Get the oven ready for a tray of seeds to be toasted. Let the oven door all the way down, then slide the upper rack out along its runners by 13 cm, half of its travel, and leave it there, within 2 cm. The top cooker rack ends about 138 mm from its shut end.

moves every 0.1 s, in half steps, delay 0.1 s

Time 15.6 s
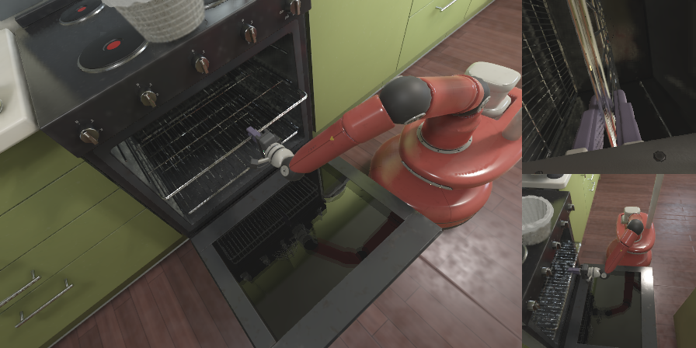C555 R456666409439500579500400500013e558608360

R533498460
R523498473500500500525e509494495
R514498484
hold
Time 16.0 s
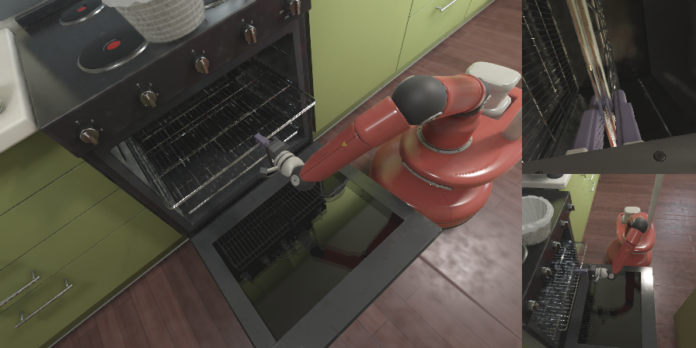C555 R463666401439500580500400500015e562606357

hold
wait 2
R500498502
hold
R500498502
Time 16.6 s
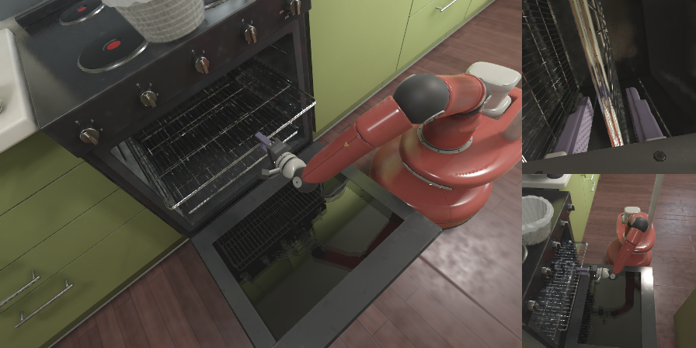C555 R463666400439500579500400500038e563606357

R500498502
hold
R500498502
hold
R502498500498500500540
R509498491498500500540
R518498480500500500540
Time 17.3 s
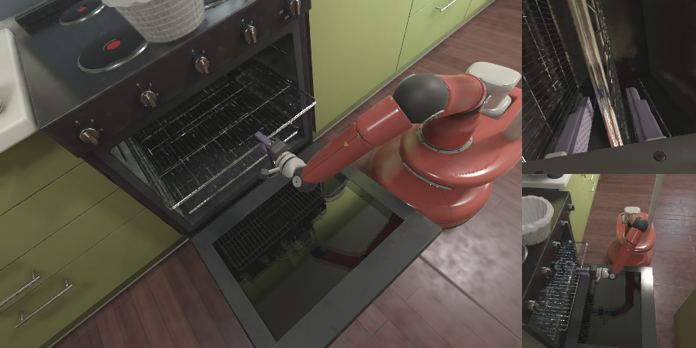C555 R463665400439500579500400500038e563606357

R531500460500500500540
R544500444500502500540
R549498438500502500527
R547498442
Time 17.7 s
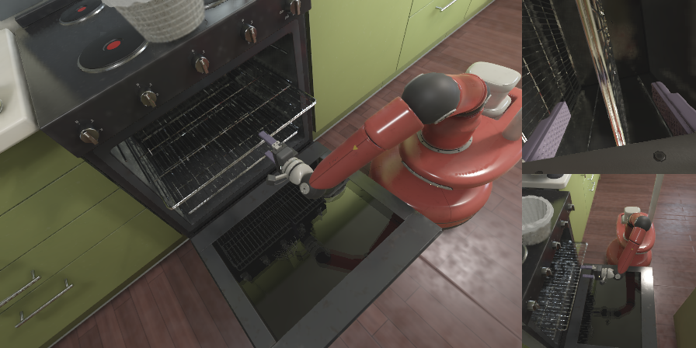C555 R470665392440500580500400500098e567604354

R537498455
R523500473
R511500489500500500500
hold
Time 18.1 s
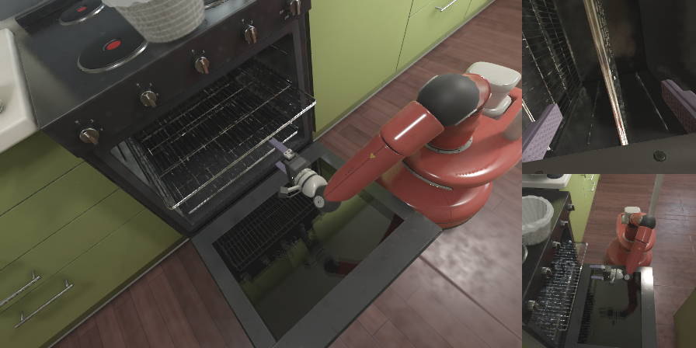C555 R477665381440500580500400500110e572603350

hold
hold
hold
hold
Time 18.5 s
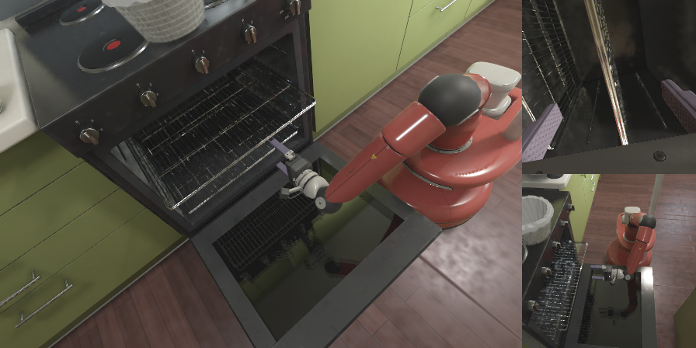C555 R478665381440500580500400500110e572603350

hold
hold
hold
hold
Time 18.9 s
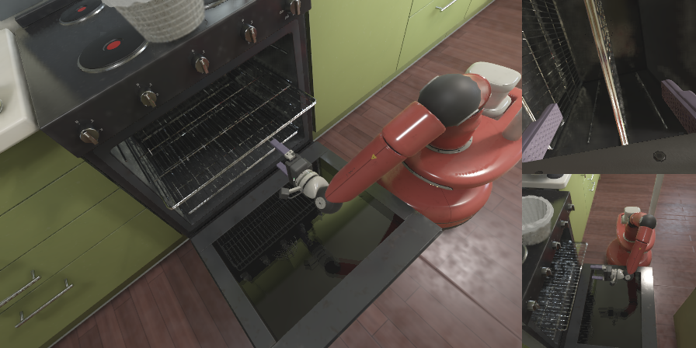C555 R478665381440500580500400500110e572603350

done
